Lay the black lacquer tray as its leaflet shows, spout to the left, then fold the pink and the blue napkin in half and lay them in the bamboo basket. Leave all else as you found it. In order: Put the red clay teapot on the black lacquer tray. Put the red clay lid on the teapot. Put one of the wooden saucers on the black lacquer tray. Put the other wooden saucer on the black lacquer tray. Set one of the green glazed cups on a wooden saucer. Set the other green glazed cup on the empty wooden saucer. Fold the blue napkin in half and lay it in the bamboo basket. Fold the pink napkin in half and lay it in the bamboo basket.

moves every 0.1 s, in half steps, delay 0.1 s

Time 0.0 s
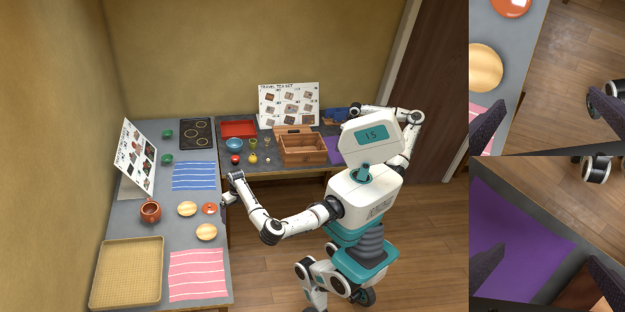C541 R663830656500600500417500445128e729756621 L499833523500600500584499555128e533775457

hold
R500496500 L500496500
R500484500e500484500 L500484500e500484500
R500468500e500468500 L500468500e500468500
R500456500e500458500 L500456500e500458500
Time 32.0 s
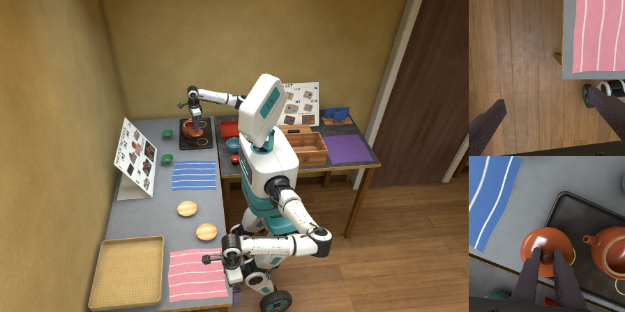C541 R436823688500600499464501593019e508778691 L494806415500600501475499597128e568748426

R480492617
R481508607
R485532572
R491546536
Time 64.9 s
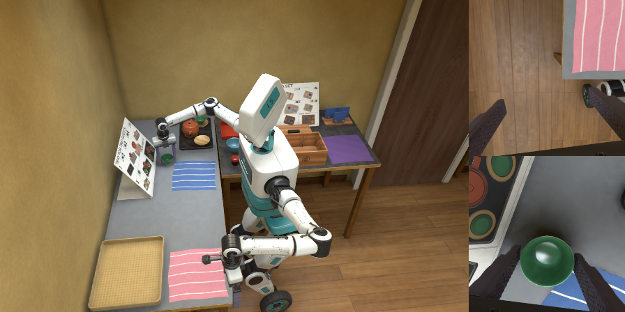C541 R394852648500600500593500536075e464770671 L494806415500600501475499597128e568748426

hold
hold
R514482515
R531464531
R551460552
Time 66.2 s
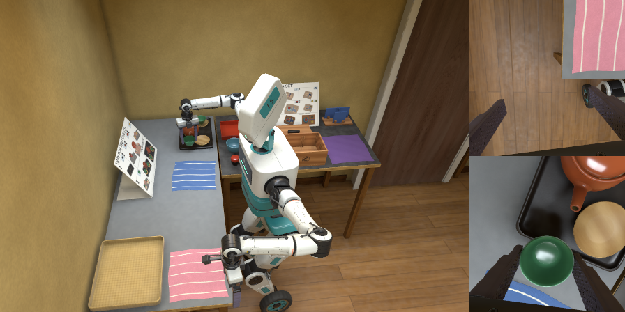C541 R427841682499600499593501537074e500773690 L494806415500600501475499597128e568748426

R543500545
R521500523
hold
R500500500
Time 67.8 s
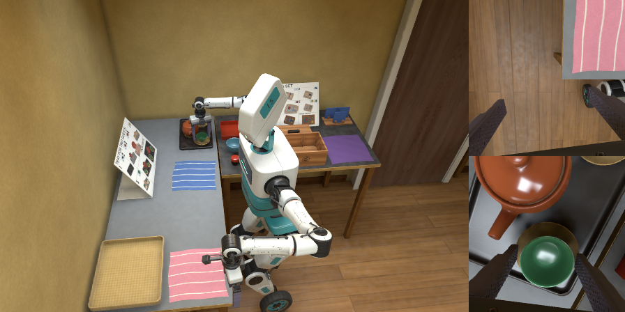C541 R443849699499600500593501537088e518777691 L494806415500600501475499597128e568748426

hold
R501468494
R503436483501498498500e503506499
R508418457501494498500
R510412430500490500500
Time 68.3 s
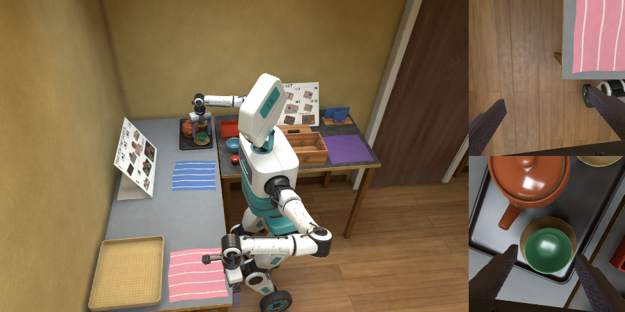C541 R443838694499600500592500538088e519778691 L494806415500600501475499597128e568748426

R514410418498488499500
R514410414499488497500e485476503
R513412411499488497500e480462503 Le498502499
R513414411499488497500e472458500 Le500500500
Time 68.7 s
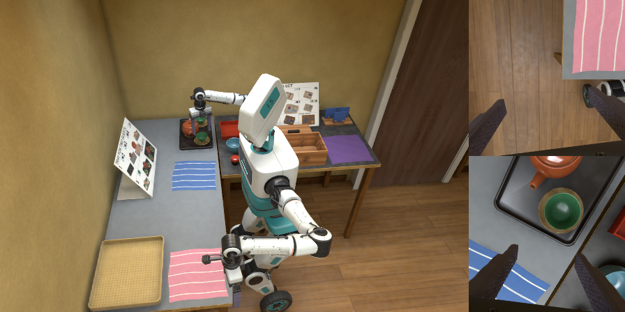C541 R446820679499600501589500545088e518776692 L494806415500600500475499597128e568748426

R513412411498488499500e464462498 Le500500500
R513416411497488498500e453470494
R513436424497490496500e457472494
R508456440499492497500e469470494
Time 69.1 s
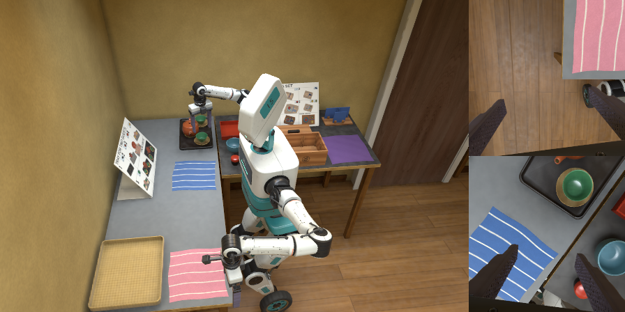C541 R449802660499600501585500553088e510768691 L494806415500600500475499597128e568748426

R509466448498494499500e477464492
R509478452497494498500e488464493
R504512464e511464497
R502536480498496499500e526466499
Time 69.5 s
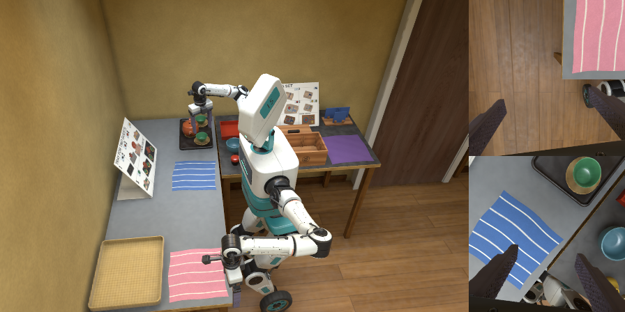C541 R450796650500600501582499557088e505761690 L494806415500600501475499597128e568749426

R502526492e522474498
R499508497499500502500e510490499
R498500499
hold
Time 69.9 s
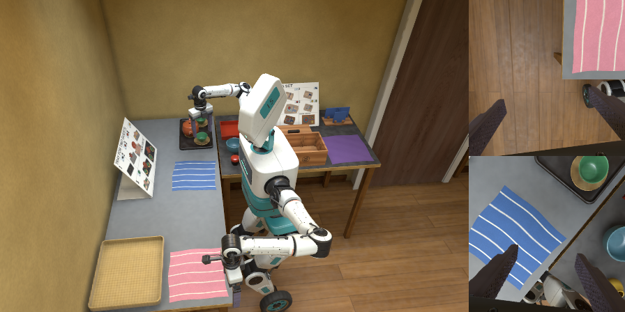C541 R451801648500600500582500558088e508756690 L494806415500600501475499597128e568749426

hold
hold
B504500493
B513500477
R499500502 B524499459
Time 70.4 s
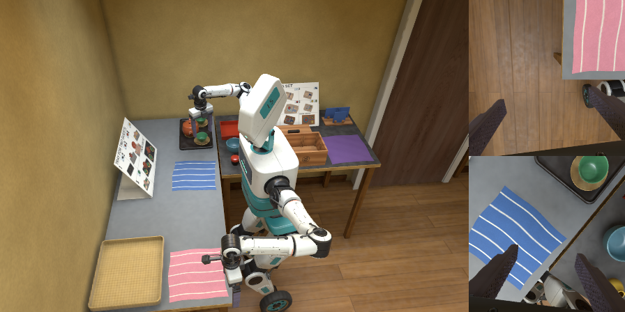C541 R451801648500600500582500557088e509756690 L493806415500600501475499597128e567749426

L493502501 B531498447
B533498445
B528499451
B519500466
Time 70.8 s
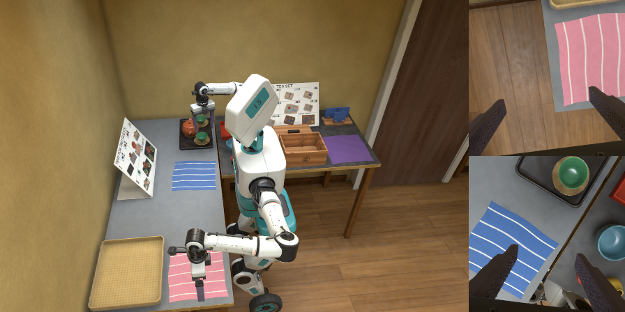C541 R453801659500600500590500545088e517755691 L460806422500600501490499599128e535749422

B508500485
L504498500 B500500492
R501500498 L505498498 B496500484
R500500500 L500500500 B494500469
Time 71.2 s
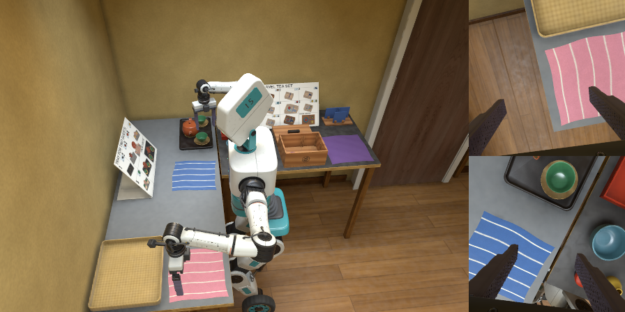C541 R456801664500600500593500538088e523756692 L446806427500600501497499600128e520749421

B493500456
R502500501 L499500502 B492500445
R502500501 L499498502 B491500437
R502500501 B489501431
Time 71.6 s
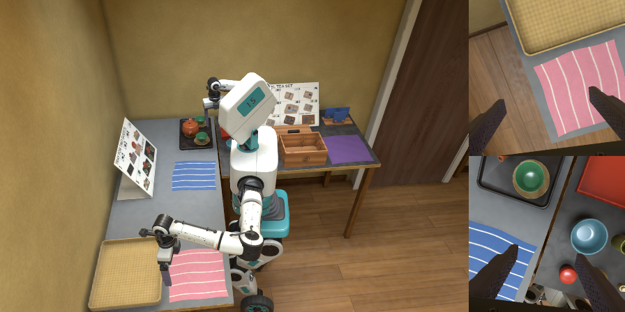C541 R472801672500600500596500527088e541756691 L434806438500600501509499600128e507749423

R502500501 B488501427
B488501425
B489501426
B489501429
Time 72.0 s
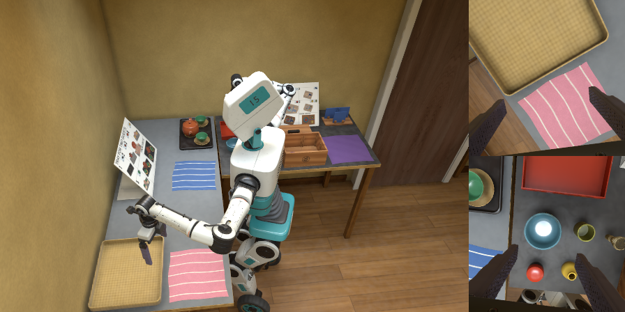C541 R503801681500600500600500505088e575755684 L416806461500600501530499595128e483749430

B490501434
B491500441
B493500451
B494500463
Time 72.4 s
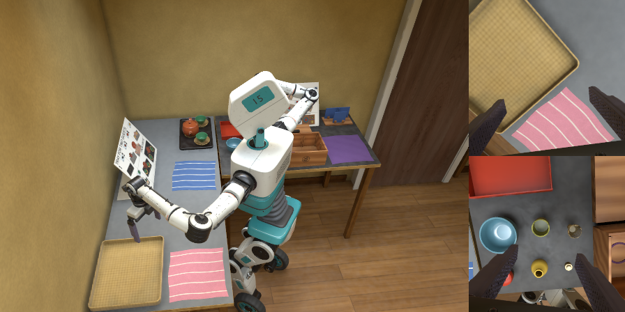C541 R533801682500600500599500485088e604755672 L403806485500600500549499587128e463748442

R498500499 B496500475
L501502498 B498500488
R497500501 L501500498
L499500497
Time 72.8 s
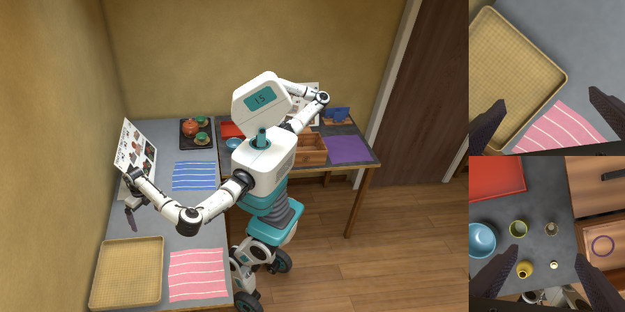C541 R545801682500600500597500477088e615755665 L400806495500600500556500583128e456749447

hold
hold
R485526489500478500488e497492501 L520500502
R468552480500454500474e487500511 L540500502
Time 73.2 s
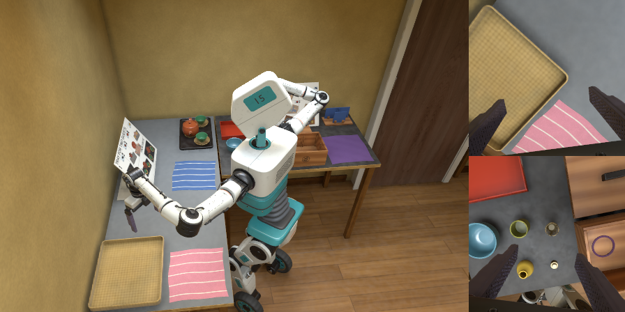C541 R545801682500600500597500477088e615756666 L399806495500600501556499583128e457749447

R449562472500436500500 L554498503
R435560468502426501466 L560496504
R428544469502428501500 L560498504
R426524472501436503500e400612559 L554500503
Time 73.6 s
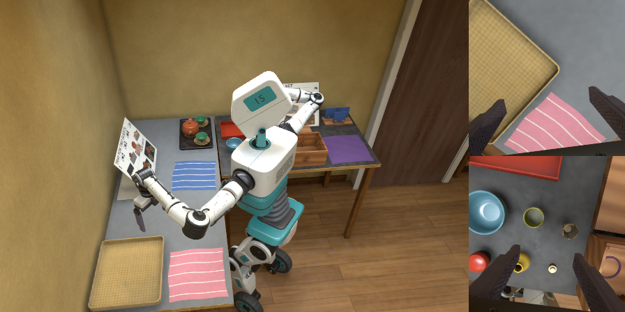C541 R535813676500600501598499521071e608763673 L410805495500600500556500583128e464747443

R419512473501436503495e389590546 L554498503
R405502469503428502500e380552538 L558498503
R392496467505422503495e378520530 L563498503
R389494465503422504500e384500519 L564498504
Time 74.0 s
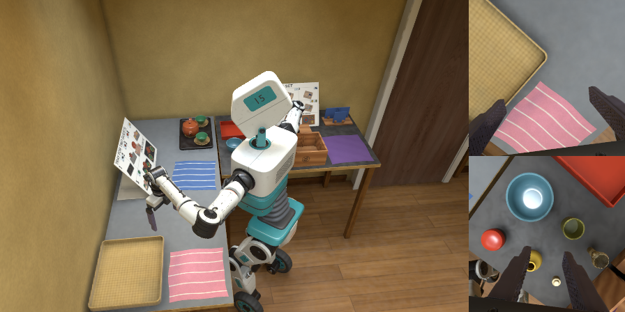C541 R517816670499600501574500567049e583782684 L422805496500600500556500583128e474743441

R389494465500422504495e396480510 L564498504
R391496466502422505500e410466505 L564498504
R400496469501428507497e425460499 L558498503
R421496474499442506500e443460495 L546498503
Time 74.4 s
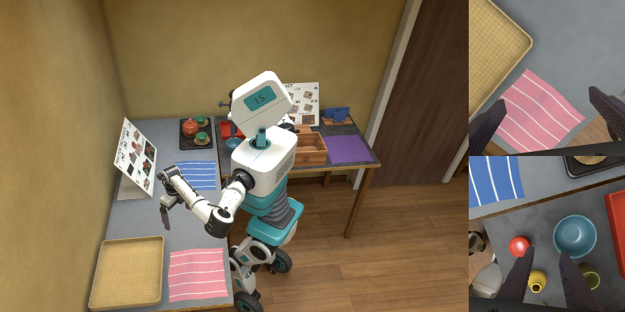C541 R493815663496600502524499597039e559778687 L436805497499600500556500583128e485740439

R445498483498462503500e467466497 L530498503
R474500492498484503500e488484498 L515500502
hold
hold
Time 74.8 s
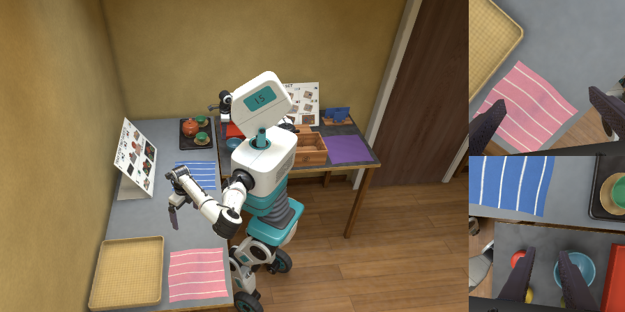C541 R480814659494600500493500600036e550772686 L443804497500600500556500583128e491740438

hold
L497500501
L494502503502502501500
L484504507503506504500
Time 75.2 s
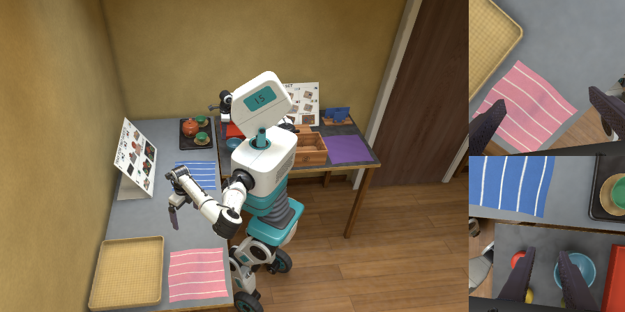C541 R480814659493600499494500600036e550772686 L443804497500600500556500583128e491740438

L474508513504508509500
L464510519507510513500
L453512526509514517500
L443512537512518520500
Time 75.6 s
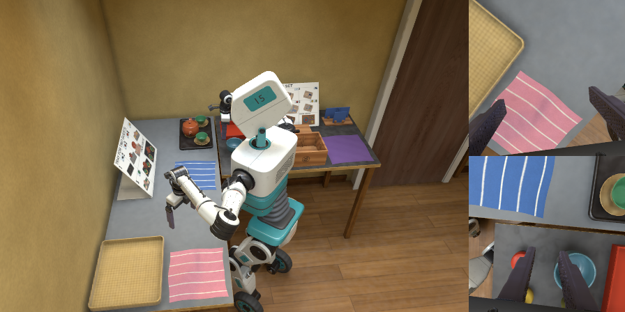C541 R480815659493600499494500600036e551772687 L438806500495600504560500580128e488742438

L433512545511522525500
L425508556513526530500e459534495
L422506569515530534500e455538498
L420500581518534538500e452540503
